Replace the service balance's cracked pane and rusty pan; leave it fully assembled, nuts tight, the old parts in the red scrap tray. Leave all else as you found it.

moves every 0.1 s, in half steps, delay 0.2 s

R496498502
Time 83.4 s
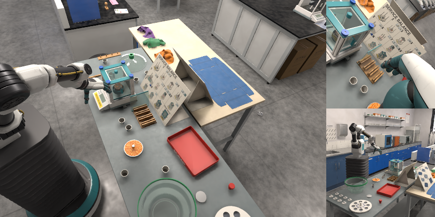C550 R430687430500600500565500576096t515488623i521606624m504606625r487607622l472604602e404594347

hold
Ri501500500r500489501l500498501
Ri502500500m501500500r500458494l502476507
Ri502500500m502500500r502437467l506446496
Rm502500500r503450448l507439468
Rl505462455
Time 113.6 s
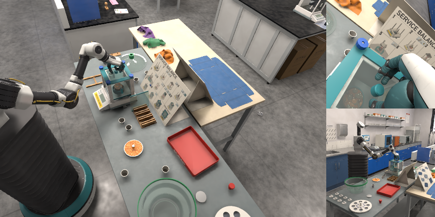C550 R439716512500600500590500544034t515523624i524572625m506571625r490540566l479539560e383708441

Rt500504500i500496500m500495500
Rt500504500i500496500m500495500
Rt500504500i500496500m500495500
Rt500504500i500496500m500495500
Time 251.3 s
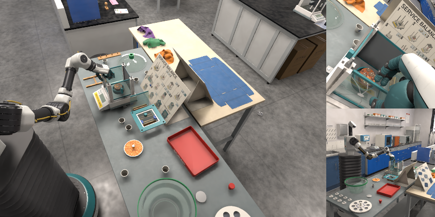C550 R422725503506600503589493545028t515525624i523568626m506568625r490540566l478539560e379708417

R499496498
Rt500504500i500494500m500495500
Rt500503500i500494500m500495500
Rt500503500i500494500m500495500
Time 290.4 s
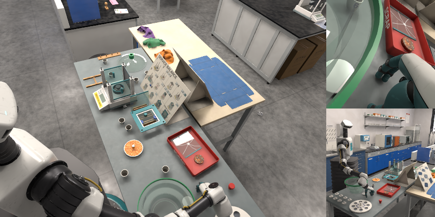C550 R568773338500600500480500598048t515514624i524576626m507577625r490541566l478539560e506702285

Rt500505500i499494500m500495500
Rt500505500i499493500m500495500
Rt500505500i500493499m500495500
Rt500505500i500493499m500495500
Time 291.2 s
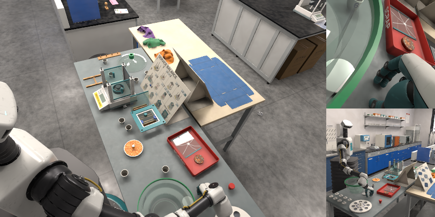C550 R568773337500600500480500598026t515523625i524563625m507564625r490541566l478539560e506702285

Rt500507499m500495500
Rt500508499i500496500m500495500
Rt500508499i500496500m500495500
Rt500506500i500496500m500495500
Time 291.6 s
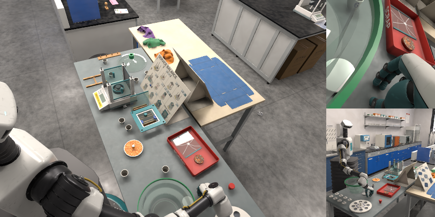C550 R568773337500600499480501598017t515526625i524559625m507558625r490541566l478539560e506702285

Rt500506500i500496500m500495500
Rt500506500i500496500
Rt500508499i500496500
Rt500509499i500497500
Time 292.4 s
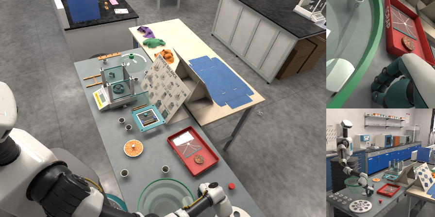C550 R568773337500600499480501598000t515537625i524551625m507551625r490541566l478539560e506702285

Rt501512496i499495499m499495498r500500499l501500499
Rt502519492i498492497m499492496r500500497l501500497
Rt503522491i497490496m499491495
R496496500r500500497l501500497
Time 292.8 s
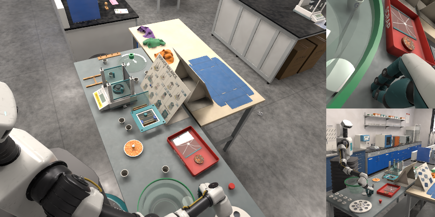C550 R568773337500600499480501598000t515541624i524549625m506549625r490541565l479539559e506702285

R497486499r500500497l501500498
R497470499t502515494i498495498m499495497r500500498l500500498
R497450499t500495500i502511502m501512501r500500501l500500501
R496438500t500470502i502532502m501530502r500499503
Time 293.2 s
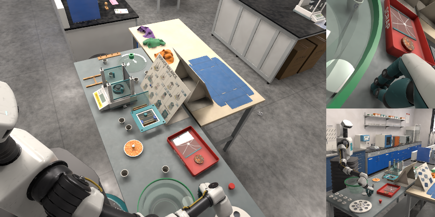C550 R568772337500600500480500598000t515543623i524549625m506549624r490540561l479539555e506702285

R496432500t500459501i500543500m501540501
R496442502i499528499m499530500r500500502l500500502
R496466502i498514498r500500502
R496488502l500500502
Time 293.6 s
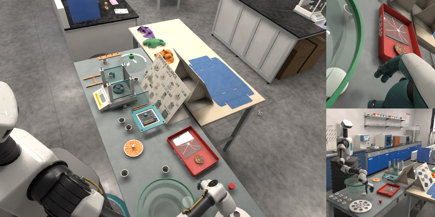C550 R568761337500600500480500598056t515512625i525585627m507583626r490540564l479539557e507698278

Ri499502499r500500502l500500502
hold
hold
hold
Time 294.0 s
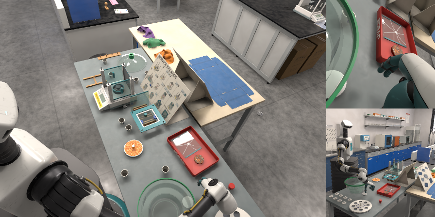C550 R568759338500600500480500598074t515502624i524591626m506591626r490540566l479539559e507696276

B498497501
B495492503
B491485506
B487479509
B484474512
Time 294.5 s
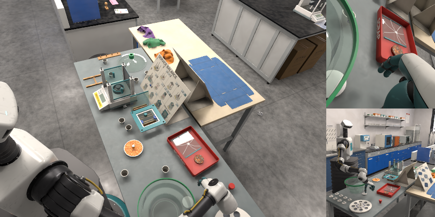C550 R568759337500600500480500598074t515502624i524591625m506591626r490540566l479539560e508696275

B482470513
B481468513
B480467514
B481468514
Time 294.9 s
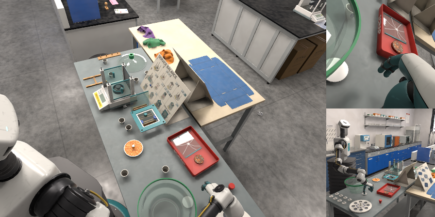C550 R573759331500600500477500597074t515502624i524591625m506591626r490540566l479539560e515696267

B482471513
B484474511
B487479509
B491485506
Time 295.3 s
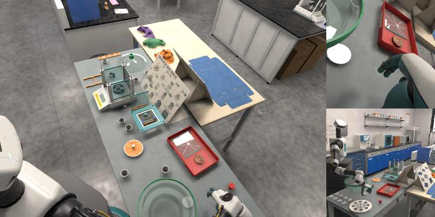C550 R580759323500600500473500596074t515502624i524591625m506591626r490540566l479539560e524696258

B495492504
hold
hold
hold
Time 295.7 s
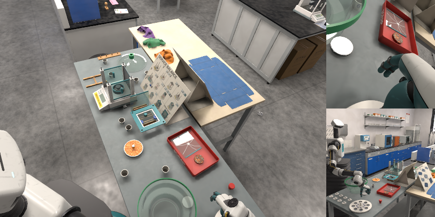C550 R583759319500600500471500596074t515502624i524591625m506591626r490540566l479539560e528696252

hold
hold
hold
hold
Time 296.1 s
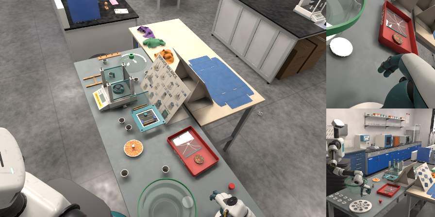C550 R582759320500600500471500596074t515502624i524591625m506591626r490540566l479539560e528696253

hold
R483488511497498506500
R470480521496498514500
R450482534496498523500
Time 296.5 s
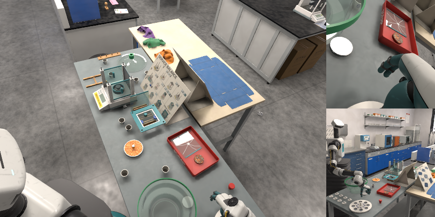C550 R583759320500600500471500596074t515502624i524591625m506591626r490540566l479539560e528696253

R438492541498498529500
R429504549498498533500
R430508548497498531500
R438508541497500527500
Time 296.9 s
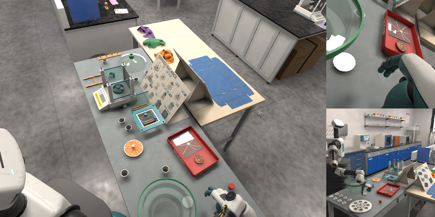C550 R574757325486599497470498595074t515502624i524591625m506591626r490540566l479539560e528699257

R453506531496500523500
R472502515
hold
hold
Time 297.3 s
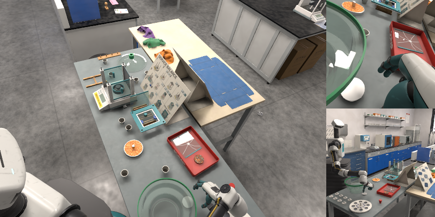C550 R562759333468595495470495595074t515502624i524591625m506591626r490540566l479539560e525703266

R497496499
hold
R490506499
R476524493
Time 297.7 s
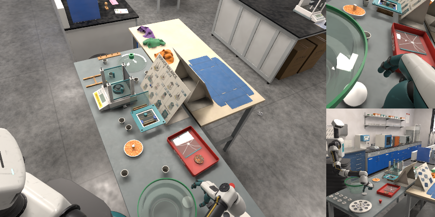C550 R560759334466594495470495595074t515502624i524591625m506591626r490540566l479539560e524704267

R465538490
R460544486
R464540488
R470534491501500502500
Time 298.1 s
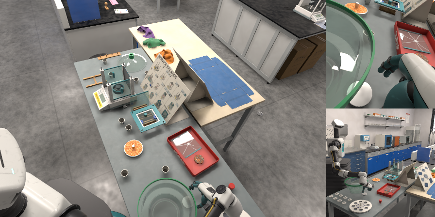C550 R557764333466594494470495595074t515502624i524591625m506591626r490540566l479539560e522706264

R479526495
R484522495
R487514498
hold
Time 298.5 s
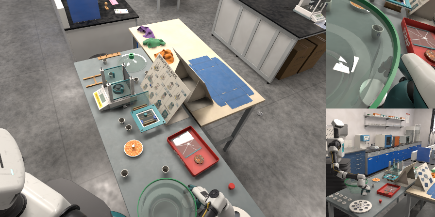C550 R551771331465594495470494595074t515502624i524591625m506591626r490540566l479539560e519709262

R495502498
Rt500501500
Rt500506500i500494500m500495499
hold
R496502500t500507500i500495500m500495500
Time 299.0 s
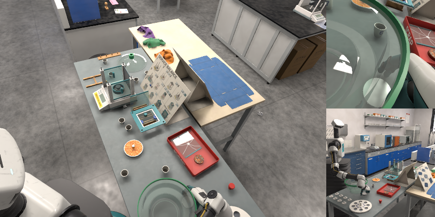C550 R550773331466594495470494595074t515502624i524591625m506591626r490540566l479539560e518709262

Rt500507500i500495500m500495500
Rt500507500i500495500m500495500
Rt499507500i500495500m500495500
Rt499507500i500495500m500495500
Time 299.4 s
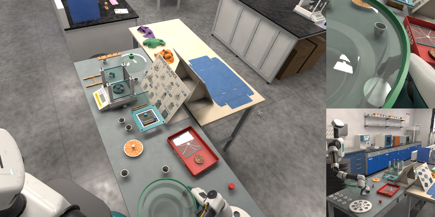C550 R550773331466594494470495595065t516504624i524584625m506585625r490540566l479539560e518710262

Rt499507500i500495500m500495500
Rt499507500i500495500m500495500
Rt499502500i500495500m500501500
Ri500495500m500501500
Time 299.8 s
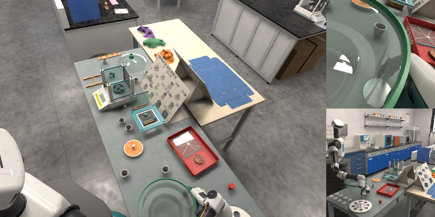C550 R550773331466594495470494595055t516509624i524578625m506579625r490540566l479539560e518710262

Rt499505501i500499500m500499500
Rt499510500i500498499m500496499r500501498l500500498
Rr500500497
Rt499511499i499497499m500496499l501500497
Rt499512499i499497500m500495499r500500497
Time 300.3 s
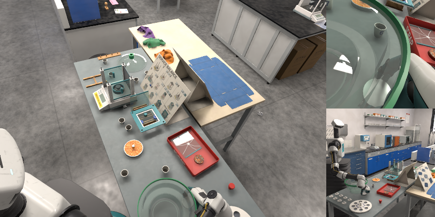C550 R550773331466594495470494595051t516510624i524574625m506578625r490540565l478539558e518709262

Rt499512499i499496500m500494499r500500497l501501498
Rt499514499m500493499r500500497l500500498
Rt499515499i500495500m500492499r500500497l500500498
R500502500t500517498i500495499r500500497l500500498
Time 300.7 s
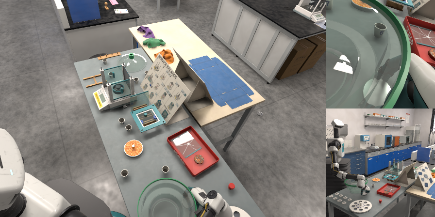C550 R550773331465594495470494595050t516511624i523574625m506578625r491540562l479540556e518709262

R509502504
R519502510t499517498i499495499m500491498r499501498l500501498
R527502515
R528500514499500498500
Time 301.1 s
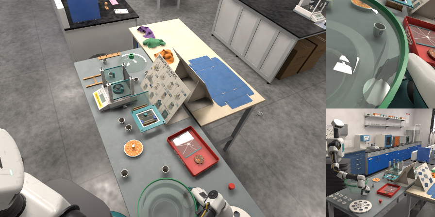C550 R551773331465594495470494595048t517512624i524572625m506579625r491540559l479540553e518709262

R528500514m500490498r500501499l500501499
R527500512
R526500513
R525500512r500501499l500501499
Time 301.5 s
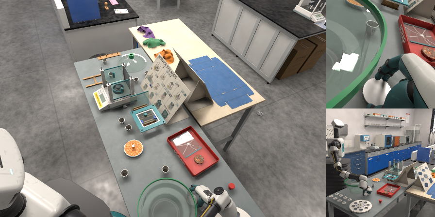C550 R557773334465594495470494595048t517512624i524572625m506579625r490541557l478541552e520708270

R516500509
hold
hold
hold
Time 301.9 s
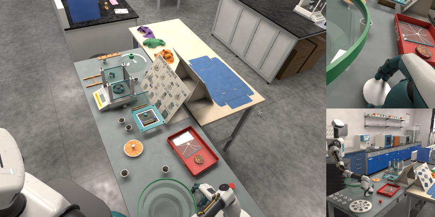C550 R561773336465594495470494595048t517512624i524572625m506579626r490542556l478542551e522705278

Rt499512499i499497500m500492498r500501500
Rt500504500i500499500m500497500
Rt500499500i500501500m500501500r500499500
Rt500497500i500504500m500503500r500499500
Rt500495500i500506500m500505500
Rt499487500i500520501m500513500r500499504l500498503
Rt498486500i499522500l501497505
Rt497487499i499514499m500507499r500499507l500499503
